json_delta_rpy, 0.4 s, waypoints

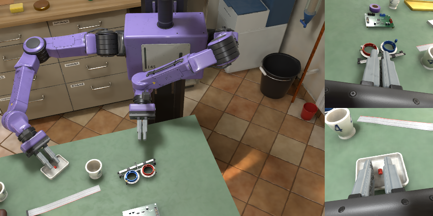R 537 -431 30, 56 64 -53, 76 -65 1, 21. L 480 -98 103, 91 -1 -41, -1 -100 0, 7. Base. Camera 1233 -44 1129, -66 2 -75, 3 100 0

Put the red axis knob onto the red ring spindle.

{"right": {"position": {"x": 0.3, "y": 0.6, "z": -7.3}, "rotation": {"roll": 0.0, "pitch": 0.5, "yaw": 0.0}}, "left": {"position": {"x": 0.2, "y": 0.3, "z": 0.0}, "grip": 0.09}, "base": {"forward": 0.1, "left": 0.0, "turn_left": 0.0}}
